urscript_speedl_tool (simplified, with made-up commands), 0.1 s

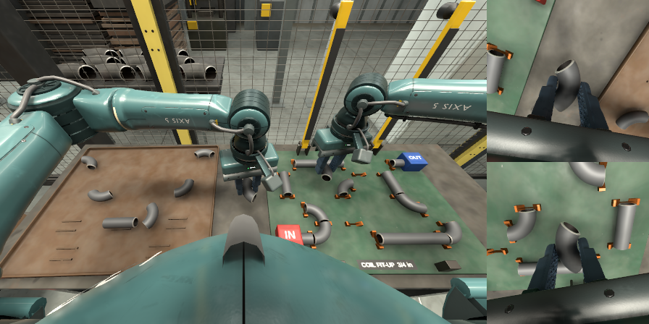R 221 377 306, 0 100 -1, -98 -1 -17, 28. L 10 375 242, -1 100 -1, -98 -1 -21, 28. Base. Head 0 49. Camera 472, 0 75 66, 100 0 0

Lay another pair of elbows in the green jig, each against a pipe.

right: speedl(in_tool([-0.032, -0.241, 0.023, 0.01, -0.06, -0.97]), a=5)
right: rq_move(252)
left: speedl(in_tool([0.071, -0.194, 0.024, -0.01, -0.07, -0.98]), a=5)
left: rq_move(252)
set_base([0.000, 0.000, 0.00])
set_head([0.00, 0.00])
